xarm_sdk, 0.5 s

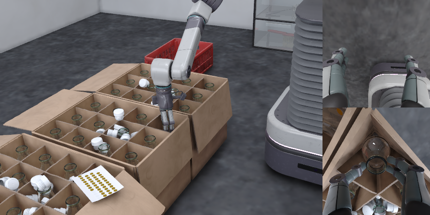R 485 -523 297, 0 1 -100, 72 70 1, 44, tips 0 -31 145, 12 32 146, -12 29 146. L 465 200 347, 0 0 -100, 0 -100 0, 126, tips 0 75 145, 12 -74 147, -12 -74 147. Camera 1603 199 1099, -73 -48 -48, -52 85 -6
right.set_servo_cartesian([484.8, -522.8, 296.7, 179.5, -0.2, 134.3])
right.set_gripper_position(296)
right.move_thumb(0.0, -30.9, 144.9)
right.move_index(11.5, 31.7, 146.1)
right.move_middle(-11.5, 28.6, 145.7)
left.set_servo_cartesian([465.1, 200.4, 347.0, -179.9, 0.1, 0.0])
left.set_gripper_position(850)
left.move_thumb(0.0, 75.1, 145.4)
left.move_index(11.5, -74.1, 146.5)
left.move_middle(-11.5, -74.1, 146.5)

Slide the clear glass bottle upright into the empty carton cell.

right.set_servo_cartesian([484.3, -523.6, 351.6, 179.5, -0.2, 134.3])
right.set_gripper_position(362)
right.move_thumb(0.0, -35.9, 145.9)
right.move_index(11.5, 34.1, 146.8)
right.move_middle(-11.5, 34.6, 146.7)
left.set_servo_cartesian([465.1, 200.5, 347.1, -179.9, 0.1, 0.0])
